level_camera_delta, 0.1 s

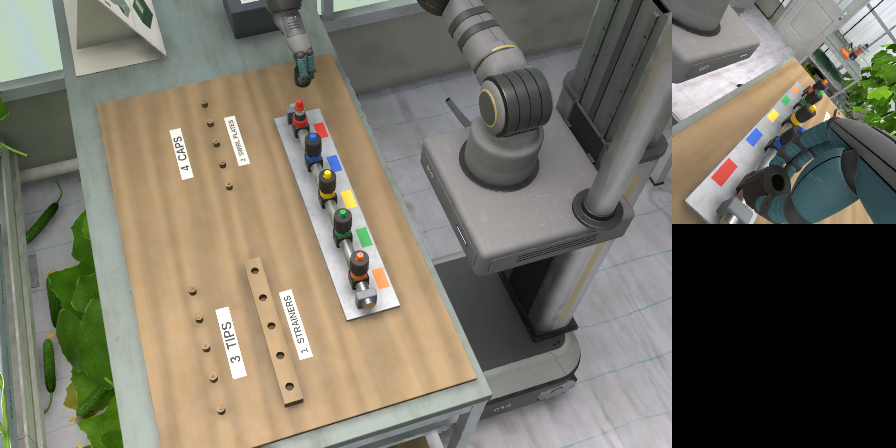R -62 990 1026, 0 100 0, 30 0 -95, 23, tips 13 21 105, 20 57 105, 6 56 105. Base. Camera 1135, 0 82 57, 100 0 0

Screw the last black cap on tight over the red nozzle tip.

R495491465500441500485t501512497i499493498m500494498 B500500500
